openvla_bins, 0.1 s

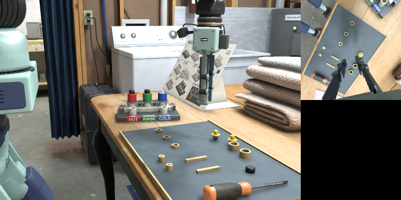R 152 -14 825, -1 97 25, 40 -22 89, 35. Camera 1112, 0 -97 -25

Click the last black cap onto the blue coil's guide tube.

137 133 112 128 128 128 66
